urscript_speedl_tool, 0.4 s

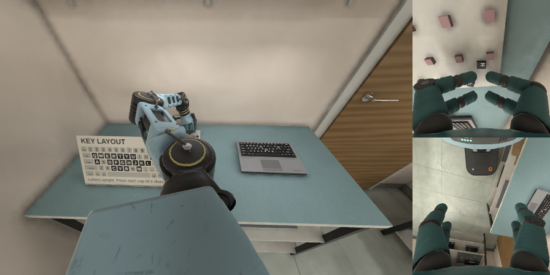R 230 138 -41, 0 100 0, -22 0 98, 112, tips 19 -66 131, 19 66 131, -19 66 131, -19 -66 131. L -82 548 652, 27 96 -3, 12 0 99, 11, tips 19 14 109, 19 -14 109, -19 -14 109, -19 14 109. Base. Head 77 42. Camera 1374, 0 68 74, 100 0 0

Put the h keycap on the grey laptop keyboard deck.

speedl(in_tool([-0.001, 0.000, 0.000, 0.00, 0.00, 0.00]), a=5) # right
rq_move(0) # right
set_thumb([0.000, 0.000, 0.000]) # right
set_index([0.000, 0.000, 0.000]) # right
set_middle([0.000, 0.000, 0.000]) # right
set_ring([0.000, 0.000, 0.000]) # right
speedl(in_tool([0.008, -0.002, 0.031, 0.00, 0.00, 0.01]), a=5) # left
rq_move(232) # left
set_thumb([0.000, -0.006, 0.001]) # left
set_index([0.000, 0.005, 0.000]) # left
set_middle([0.000, 0.006, 0.001]) # left
set_ring([0.000, -0.005, 0.000]) # left
set_base([0.000, 0.000, 0.000])
set_head([0.00, 0.00])
